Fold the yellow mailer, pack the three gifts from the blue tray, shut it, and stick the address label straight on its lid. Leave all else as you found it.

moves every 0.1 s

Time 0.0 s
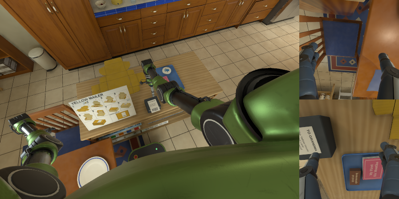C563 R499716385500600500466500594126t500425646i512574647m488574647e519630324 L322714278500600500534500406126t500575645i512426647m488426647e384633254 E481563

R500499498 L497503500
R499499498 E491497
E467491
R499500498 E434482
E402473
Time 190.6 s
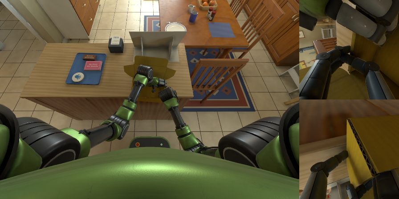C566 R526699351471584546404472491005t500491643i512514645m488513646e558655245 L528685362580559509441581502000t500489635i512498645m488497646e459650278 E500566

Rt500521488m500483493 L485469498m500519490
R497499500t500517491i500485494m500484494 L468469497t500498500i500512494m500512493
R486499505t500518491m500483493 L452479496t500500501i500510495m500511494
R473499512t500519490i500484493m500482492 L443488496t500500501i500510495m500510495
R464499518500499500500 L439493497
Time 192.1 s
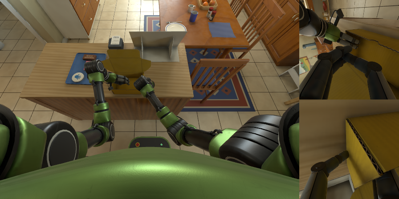C566 R488699370470584545404473488004t500492643i512513645m488514646e538650273 L459670358581558512441581504000t500494637i512498647m488498647e441652271 E500566

R488499505 Lt500512505i500497501
Lm500497501
L501499499500500501500t500512505
Lt500511505i500497501m500497501
hold
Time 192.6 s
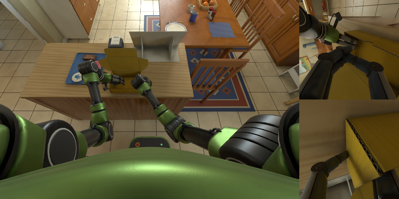C566 R484699372470584545405473488004t500492643i512513645m488514646e536649275 L454670358580558513441580505000t500495636i512499647m488499647e440652271 E500566

Rt500515493i500488495m500485494 Li500496502
R501499499t500517491i500486494m500483493 Lt500511505m500496502
R502499498i500485494
Rt500513493i500489495m500486494
R502499499t500516492i500487494m500484493 Li500495502m500495502
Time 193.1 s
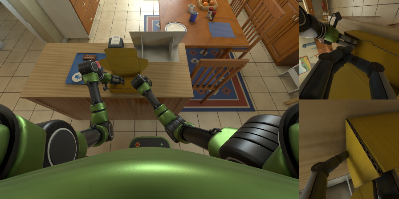C566 R485699371470584545405473488004t500492643i512513645m488514646e537649275 L454670358580558513441580505000t500497636i512500647m488500647e440652271 E500566

Rt500518490i500485493m500482492
Rt500519490i500484493m500481492 Lt500511504
hold
Rt500511495i500491497m500489496 Li500494503
Rt500501500i500499500m500499500 Lm500494503
Rt500499500i500501500m500501500
Rt500498500i500502500m500502500
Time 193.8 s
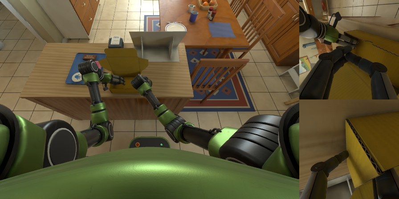C566 R485699372470584545405473488007t500491644i512515646m488515647e537649275 L454670358580558513441580505000t500503638i512496649m488497649e440652271 E500566

R501499499t500497499i500503499m500503499 Lt500503503i500499500m500498500
Rt500490501i500507500m500507500 Lt500492498i500507495m500507495
Rt500488501 Lt500483493i500515491m500515491
Rt500491502i500504501m500503500 Lt500480489i500518489m500517489
Rt500495501m500501500 Lt500487493i500512493m500511493
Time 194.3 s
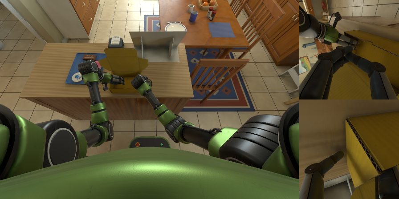C566 R485699372470584545405472488025t500479644i512521646m488522646e537649275 L454670358580558513441580505000t500500639i512500646m488500646e440652271 E500566

Lt500495498i500506497m500506498
Lt500501501i500501500m500500501
Lt500506503i500497502m500496502
Li500497501
Lm500498501
R503491495
R509475486 Lt500502501
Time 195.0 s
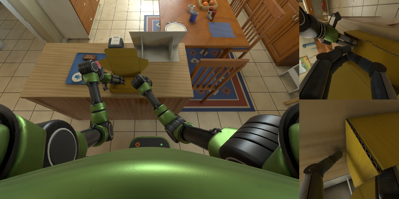C566 R485698371470584545405472488027t500478645i512522646m488522646e537650275 L454670358580558513441580505000t500505641i512496647m488496648e440652271 E500566

R515460477 Lt500498499i500503499m500503499
R518452473 Lt500489494i500510495m500511494
R517457476 Lt500481489i500517491m500517490
R511473485 Lt500486492i500513493m500513493
Lt500494497i500507497m500506497
